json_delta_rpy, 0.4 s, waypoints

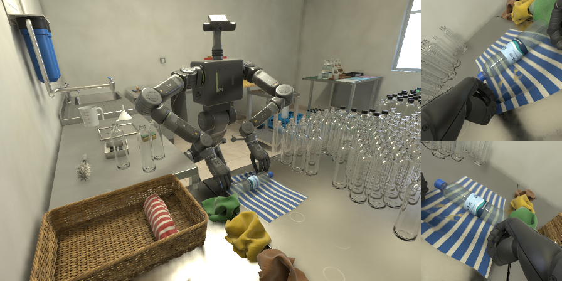R 413 -286 14, 4 16 -99, 100 -5 4, 4, tips 17 47 117, 21 61 122, 4 69 123, -12 73 121, -28 74 109. L 412 -76 12, 2 0 -100, -100 5 -2, 4, tips 17 -46 117, 20 -62 123, 4 -69 123, -13 -72 122, -28 -74 109. Base. Camera 1121 -832 604, -77 52 -38, 57 82 -4

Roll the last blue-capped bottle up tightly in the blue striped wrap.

{"right": {"position": {"x": 3.1, "y": -0.6, "z": -3.0}, "rotation": {"roll": 0.2, "pitch": 0.6, "yaw": -0.1}, "grip": 0.28, "thumb": {"thumb_x": -2.3, "thumb_y": -20.7, "thumb_z": 7.1}, "index": {"index_x": 0.0, "index_y": 6.5, "index_z": 3.1}, "middle": {"middle_x": 0.0, "middle_y": -0.6, "middle_z": 2.2}, "ring": {"ring_x": 0.0, "ring_y": -4.2, "ring_z": 0.1}, "little": {"little_x": 0.1, "little_y": -3.0, "little_z": 0.0}}, "left": {"position": {"x": 3.3, "y": 0.6, "z": -0.7}, "rotation": {"roll": 0.0, "pitch": 0.1, "yaw": 0.0}, "grip": 0.08, "thumb": {"thumb_x": -1.4, "thumb_y": 8.1, "thumb_z": 4.2}, "index": {"index_x": 0.1, "index_y": 1.1, "index_z": 1.2}, "middle": {"middle_x": 0.0, "middle_y": 4.7, "middle_z": 0.5}, "ring": {"ring_x": 0.0, "ring_y": 11.3, "ring_z": -0.2}, "little": {"little_x": 0.9, "little_y": 11.3, "little_z": 0.0}}}
